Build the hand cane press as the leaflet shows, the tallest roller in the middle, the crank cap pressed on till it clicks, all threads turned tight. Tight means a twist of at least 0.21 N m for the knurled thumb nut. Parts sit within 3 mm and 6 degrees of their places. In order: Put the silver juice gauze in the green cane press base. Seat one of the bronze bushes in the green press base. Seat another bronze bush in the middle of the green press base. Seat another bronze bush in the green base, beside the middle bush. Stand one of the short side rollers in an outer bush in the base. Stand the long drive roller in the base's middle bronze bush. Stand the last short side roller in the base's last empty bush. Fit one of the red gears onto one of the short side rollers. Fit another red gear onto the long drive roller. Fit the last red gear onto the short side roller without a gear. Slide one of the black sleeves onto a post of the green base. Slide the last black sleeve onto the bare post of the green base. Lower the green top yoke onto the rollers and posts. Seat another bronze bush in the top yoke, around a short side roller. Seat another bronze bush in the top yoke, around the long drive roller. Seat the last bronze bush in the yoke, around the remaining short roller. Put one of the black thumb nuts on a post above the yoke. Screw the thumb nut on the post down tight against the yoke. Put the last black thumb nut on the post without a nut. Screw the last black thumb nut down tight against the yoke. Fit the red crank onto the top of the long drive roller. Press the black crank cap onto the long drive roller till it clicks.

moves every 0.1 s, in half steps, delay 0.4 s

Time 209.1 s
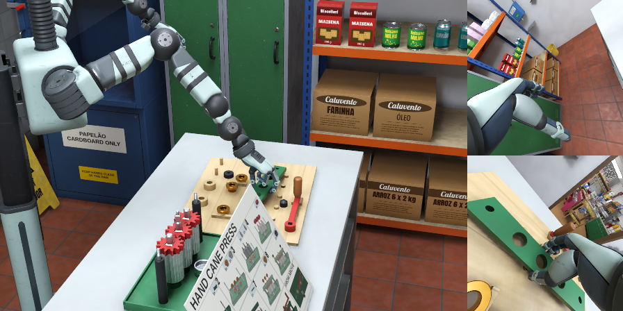C528 R512742662499600500592501460041t512512605i521566605m504566605r492535547e444643693 L437690812499600500407499464080t513510603i518411604m503411605r489410602e350628822

hold
hold
hold
R497480500
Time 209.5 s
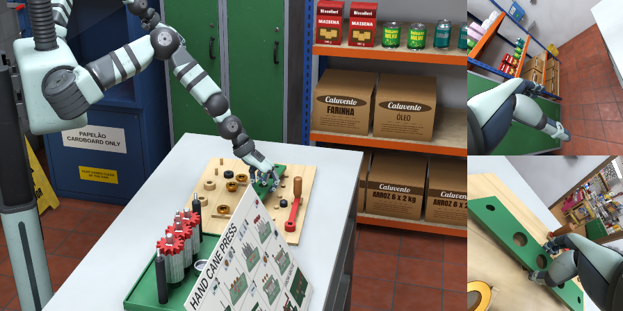C528 R512742662499600500592501460041t512512605i520566605m504566605r491536547e444643693 L437690812499600500407499464080t513510603i518411604m503411605r489410602e350628822

R497470500
R496458498
R494454489
R494452462
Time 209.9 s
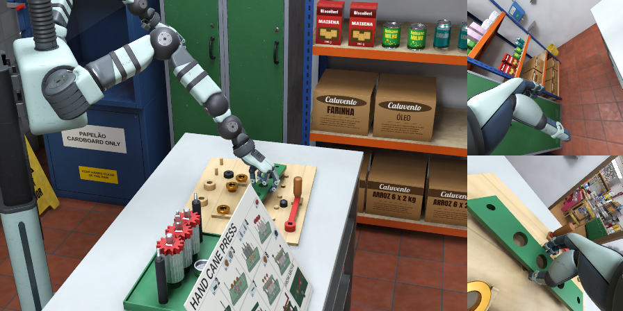C528 R512742662499600500592501460041t512512605i520566605m504566605r491536547e444643693 L437690812499600500407499464080t513510603i518411604m503411605r489410602e350628822

R492456433500498500500
R488458416502498499500
R484460411502498499500e509480450
R477458411502498499500
